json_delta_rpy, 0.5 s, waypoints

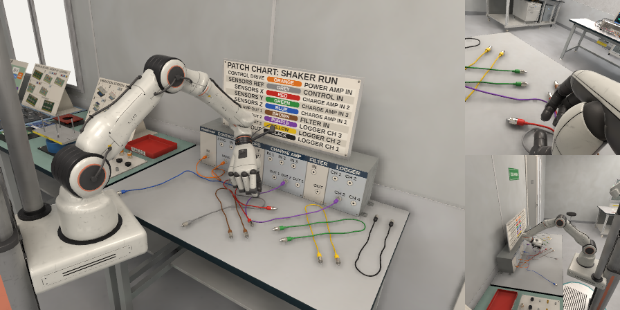R 641 -46 49, 19 -27 -95, -74 -67 4, 7, tips 24 46 155, 25 87 157, 9 61 105, -14 57 94, -30 55 84. Base. Camera -87 -875 705, 54 74 -41, 82 -58 3

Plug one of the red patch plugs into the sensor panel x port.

{"arm": {"position": {"x": 25.0, "y": -10.9, "z": -7.9}, "rotation": {"roll": 2.2, "pitch": 2.3, "yaw": 5.1}, "thumb": {"thumb_x": 0.1, "thumb_y": 0.1, "thumb_z": 0.0}, "index": {"index_x": -0.1, "index_y": -0.6, "index_z": -0.3}, "middle": {"middle_x": -0.1, "middle_y": 0.6, "middle_z": -0.3}, "ring": {"ring_x": 0.0, "ring_y": 0.2, "ring_z": -0.2}, "little": {"little_x": 0.4, "little_y": 0.0, "little_z": 0.2}}, "base": {"forward": 0.1, "left": 0.0, "turn_left": 0.0}}
